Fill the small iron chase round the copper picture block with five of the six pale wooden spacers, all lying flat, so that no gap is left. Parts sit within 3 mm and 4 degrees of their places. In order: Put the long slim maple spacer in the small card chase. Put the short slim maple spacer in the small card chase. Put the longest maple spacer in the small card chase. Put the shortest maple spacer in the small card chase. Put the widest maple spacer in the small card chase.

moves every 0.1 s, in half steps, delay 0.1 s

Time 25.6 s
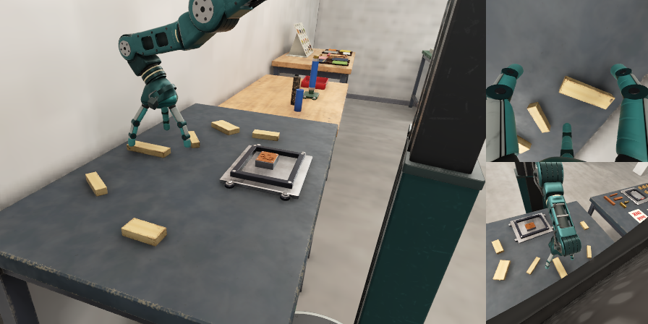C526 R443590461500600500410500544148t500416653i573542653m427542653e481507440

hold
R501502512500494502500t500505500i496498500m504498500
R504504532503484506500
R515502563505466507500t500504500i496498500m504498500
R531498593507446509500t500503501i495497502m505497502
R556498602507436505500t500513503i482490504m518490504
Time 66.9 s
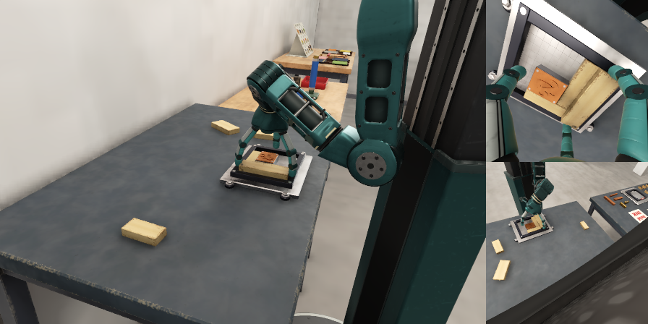C526 R517594441504599512469512406143t500421652i569540652m431540652e562565387

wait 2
Rt500495500i495497503m504497503
R500500502t500491498i500500502m500500502
Ri502501501m498501501
Ri502501499m498501499
Ri503502499m497501499
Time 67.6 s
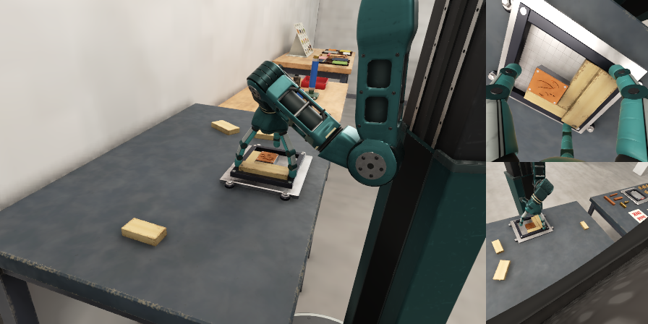C526 R517594442504599512469512406148t500412651i571541653m429541653e562565387

Ri504502498m496503498
Ri504502498m496502498
Ri503502498m497502498
R500498500
R500496500
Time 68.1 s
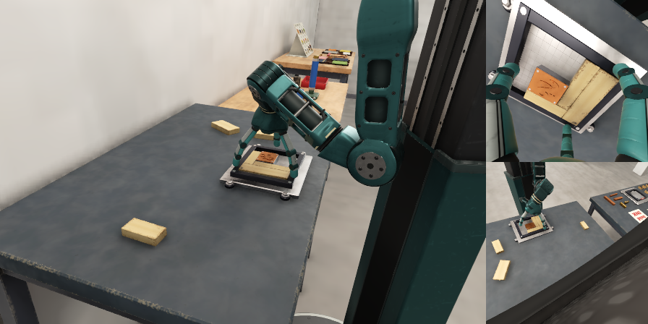C526 R517594442504599512469512406148t500412650i576544651m424544651e562565387

R500494500
R500490500
R500480500
R500474500
R500472500
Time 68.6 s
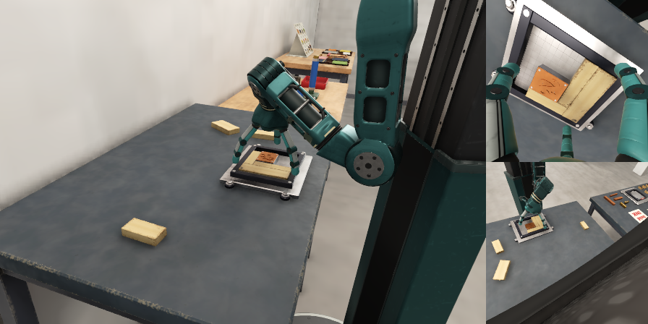C526 R517591442503599512469512406148t500412650i577544650m423544650e560566388

R500476500
R500484500
R500490500
hold
hold
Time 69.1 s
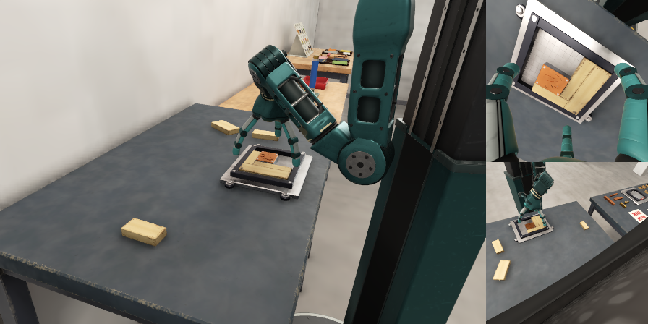C526 R517586442503599512469512406148t500412650i577544650m423544650e558566390

hold
R480500500501504510500t500510502i495497502m505497502
R456502499501508522500t500515502i490494502m510494502
R421504497500516538500i490494502m510494502
R393502496498522551500t500509501i491495501m509495501
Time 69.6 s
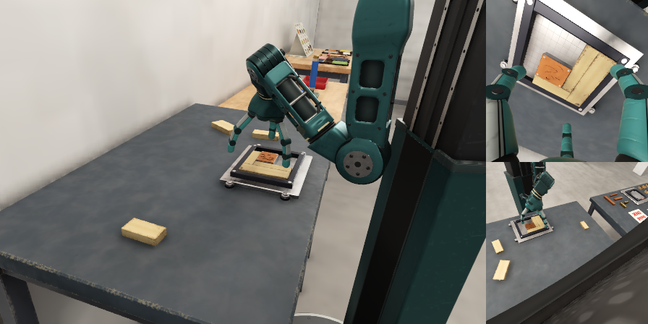C526 R508587441489599512462507408138t500425652i568539652m432539652e556566391

R380494492495526559500t500506500i490494500m510494500
R380488488491528561500i496498500m504498500
R379482484485532562500t500503500i496498500m504498500
R381478479479534563500t500497501i495497501m505497501
R384470475473538563500t500508502i480489501m519489501
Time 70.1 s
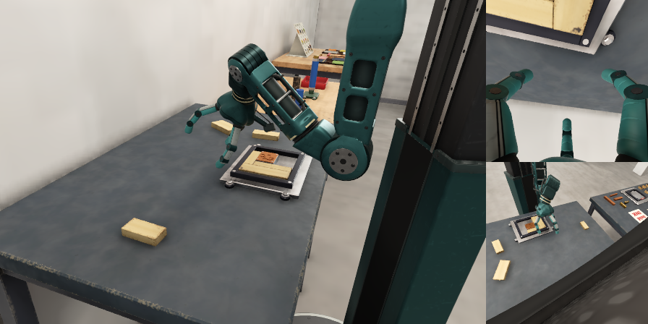C526 R474583438442581513443472423120t500431653i559534653m441534653e549567395

R386466473467544564500t500501500i499500500m501500500
R392466470459548563500t500508500i494497500m506496500
R400468469452550558500t500498499i509505499m491505499
R414472468446552553500t500498499
R426478466441554545500
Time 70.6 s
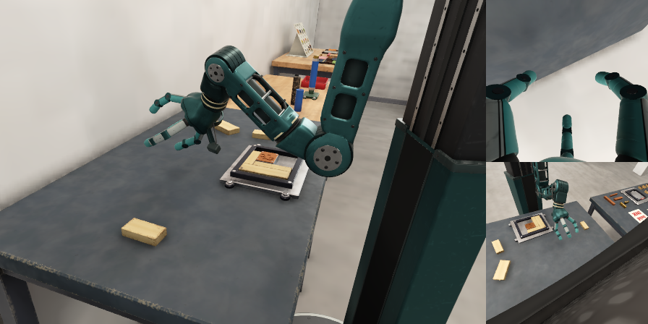C526 R446573430415548522448420471113t500434653i555532653m444532653e540567397

R439490463438556537500
R451500459435558530500
R461510456432558520500
R470518451429556514500
R481526442428556506500
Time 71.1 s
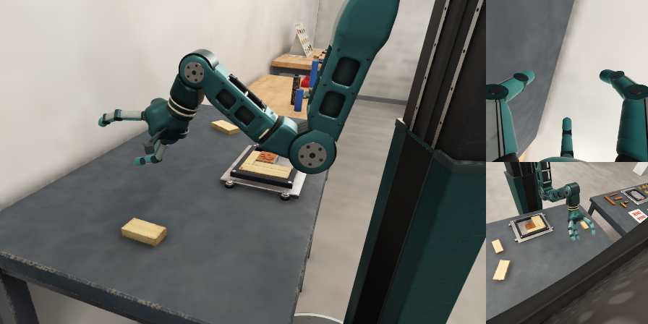C526 R434574419421546540473415546117t500433653i558533653m442534653e531565397

R490532431427556496500
R499534420428556488500
R510536410429554482500
R521534399433552474500
R530532392434550465500
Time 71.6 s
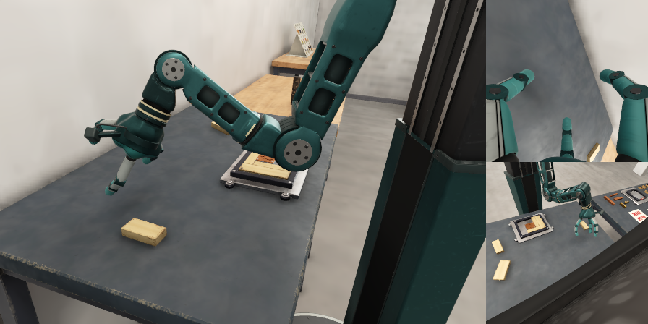C526 R435584396450580534504463593117t500433653i558533653m442534653e523563395

R540526391439548461500
R544522394445542458500
R546520408457534459500
R546518428467526461500
R537516453479518472500
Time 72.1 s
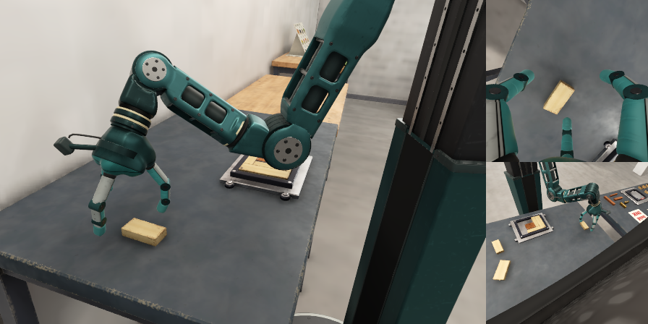C526 R448590370492600505532498595118t500433653i558533653m442534653e518561391

R523512475488510483500
R511506491495504491500
R504502498
hold
hold
hold
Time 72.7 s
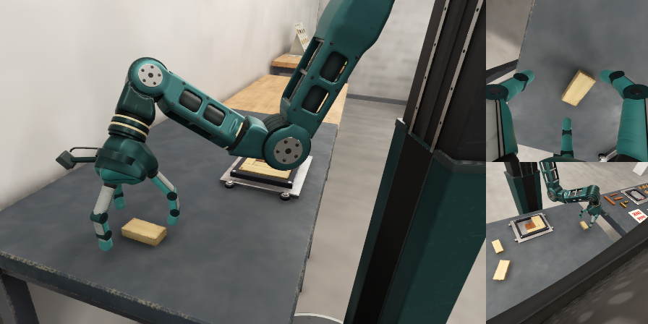C526 R452592366500600500536500593118t500433653i558533653m442534653e518561391

R500520500t500507500i496498500m504498500
R500540498500498502500t500513500i491495500m509495500
R500542498t500512500i490494500m510494500
R500530500i490494500m510494500
R500516500i490494500m510494500
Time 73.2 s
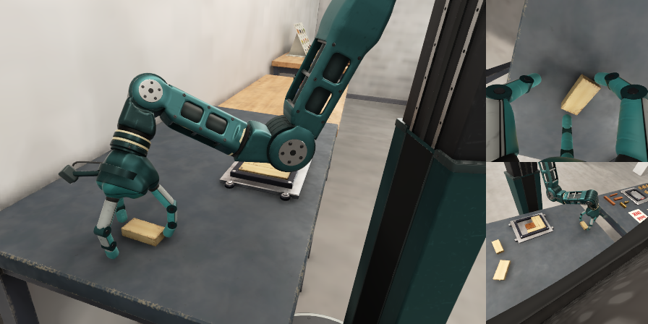C526 R451600366500600500535500594093t500446653i548528653m452528653e520562391

Rt500503500i496498500m504498500
Rt500505500i501500500m499500500
Rt500504500
Rt500501500i499500500m500500499
Rt500502499i494496499m506497499
R500498500t500507499i488493499m512493499
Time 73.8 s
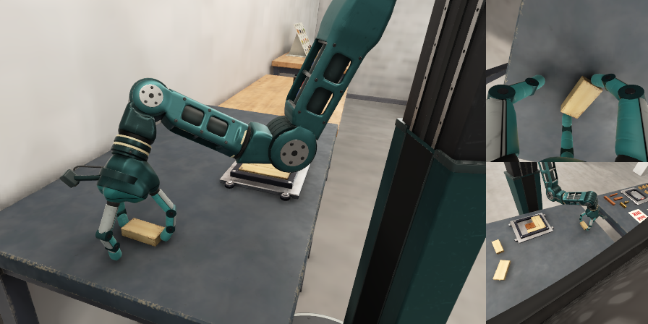C526 R452600366500600500535500594087t500451653i545526653m454526652e521562391

R500496500t500512498i482490497m518490497
R498490500t500511498i482490496m518490497
R500484500t500505499i484491497m516490497
R500472500t500492502i497498500m504498500
R500462500m505497500
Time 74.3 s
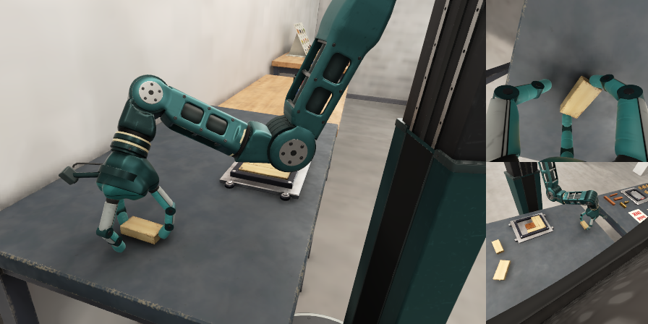C526 R452598366500600500536500593076t500463650i543525652m456525652e520562391

R500460500i495497500m506497500
R500464502m507496500
R500478500t500499500i493496500
Rm508495500
R500500500i492495500m509495500
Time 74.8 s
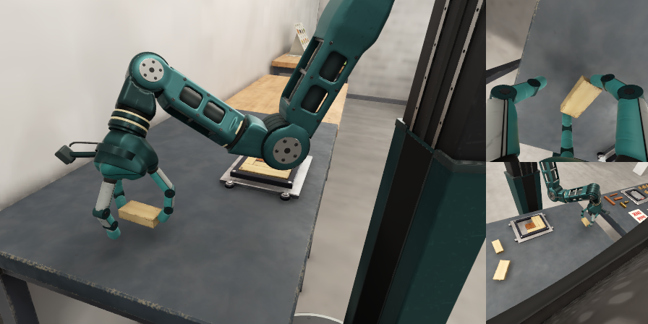C526 R452590366499600500535500594083t500454653i544526653m456525653e517561391

Ri491495499m509495499
R498500504502500502500t500496500i493496499m506497499
R488498517505496507500
R476494537510488517500
R460490571521478528500
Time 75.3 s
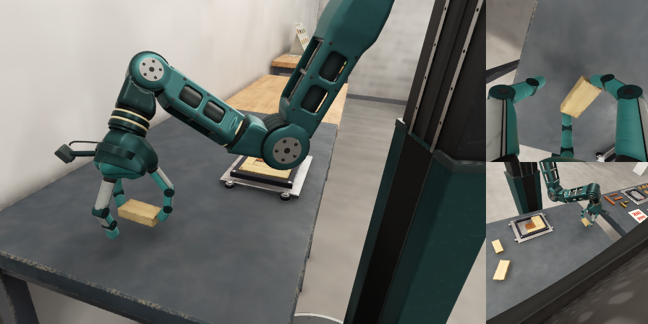C526 R450590369496600502533499594085t500450653i544525653m456526653e517561392

R449488600531470539500
R447482617539464540500i494496499m507496499
R451476620545462539500
R459470619549458537500i493496498
R468464620554454532500
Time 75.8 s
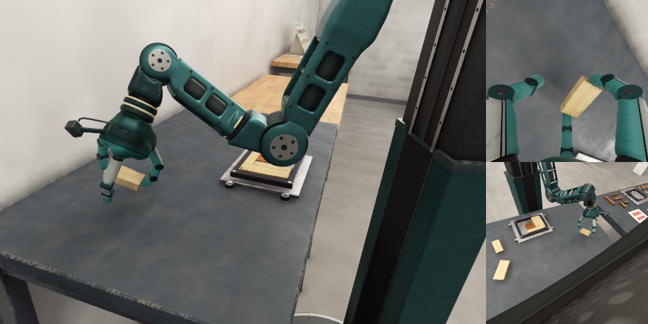C526 R436585397459588525508476597085t500450653i544525653m456525653e519562397

R478458621562450527500m507496499
R488454622567446522500
R501456617572440516500
R512460607575438507500i493496500
R527470596574438498500
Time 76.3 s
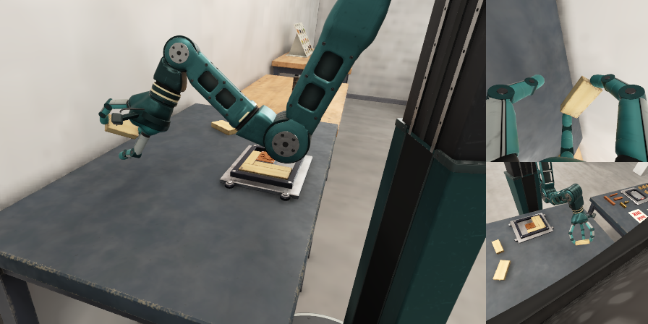C526 R431573429426556537476426562085t500450653i544525652m456526652e524563403

R538480586573438488500
R551496577572436478500
R564508569569436470500m508496499
R580522563562438463500
R591532560559440455500
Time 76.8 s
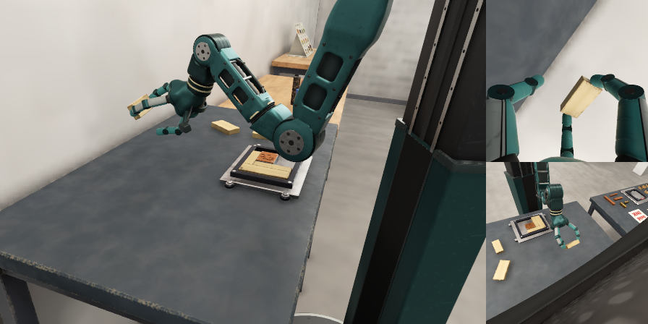C526 R444570450416550521447417484085t500450653i544525652m456525652e530564407

R603542557552442448500
R611544552544446445500
R616542545534450444500
R619538539528454444500
R621534534522458445500i492495500
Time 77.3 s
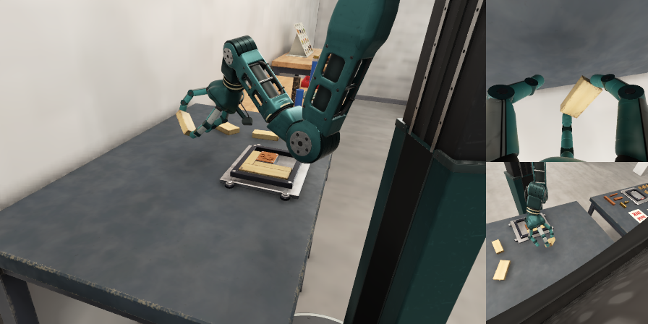C526 R473582464439579508442462428085t500450653i544526652m456525652e537565407

R624528530518462444500
R626520526512464444500
R623516520506466445500
R610516512500470452500
R591516504497476460500
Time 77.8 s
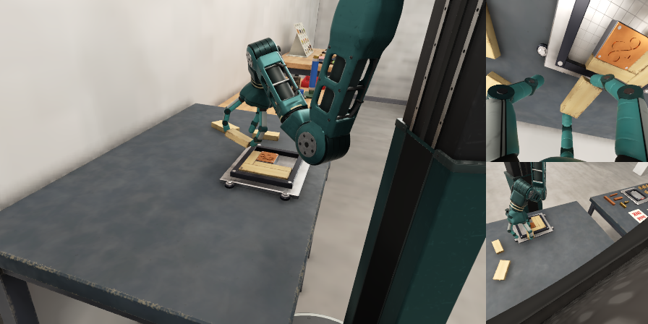C526 R507588471482598503460496408085t500450653i544526653m456525652e541566406

R564512499497486472500
R538510496496492482500i491495499
R516506496
R504502500
hold
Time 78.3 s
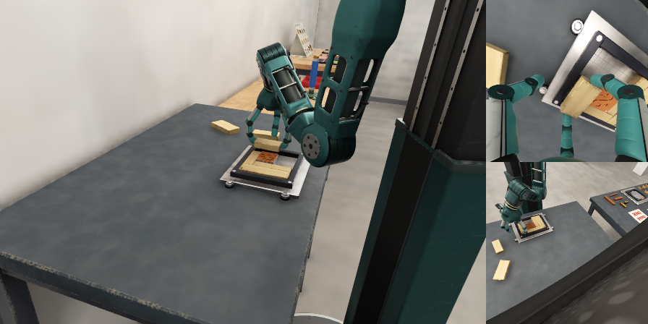C526 R520591471500600500469500405085t500450653i544525653m456525652e543566404

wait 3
Ri491495498
hold
hold
R502506498
R502510498
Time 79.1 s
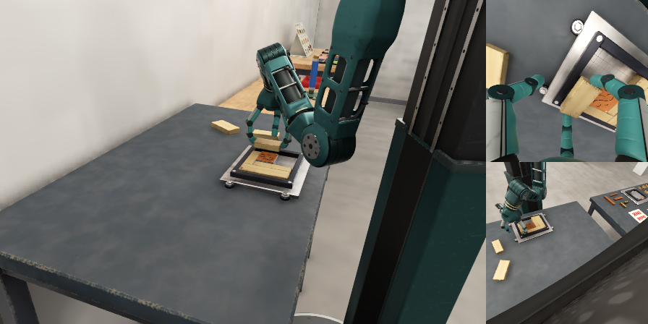C526 R520591471500600500469500405085t500450653i544525652m456526652e543566404

R502512498
R500510500
R500506498m509495500
R498502496i491495500
R498502496
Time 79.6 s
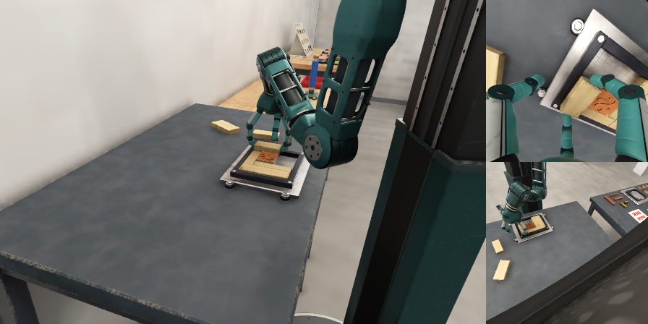C526 R520593470500600500469500405085t500450653i543525652m456526653e544566403

R500504498m509495499
R500508498500498498500
R500510500
R500508500500500500500
hold
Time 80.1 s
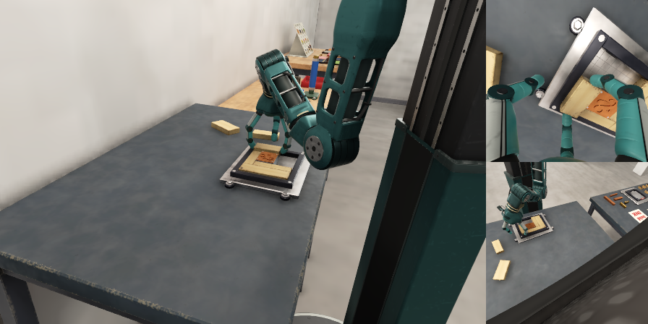C526 R520595470500600500470500405085t500450653i544525653m456525653e544567402

Ri491495499m509495499
hold
hold
R500502502t500494500i497498499m504498499
Rt500491500i501500500m499500500
Ri502501500m498501500
